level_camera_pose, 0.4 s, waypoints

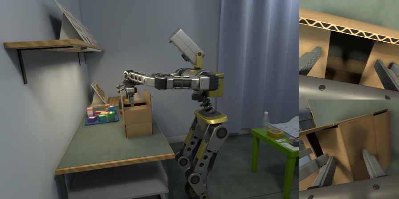R -173 376 1500, 12 71 -70, -13 71 69, 55. L -151 353 1381, 0 100 0, -18 0 98, 110. Base. Camera 556, -1 23 97, 100 6 0
R457594625512571430487571569055 L462588595500600500482500598110 B500500500

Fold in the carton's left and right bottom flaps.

R457595625513571430487571570055 L462589596500600500482500598110
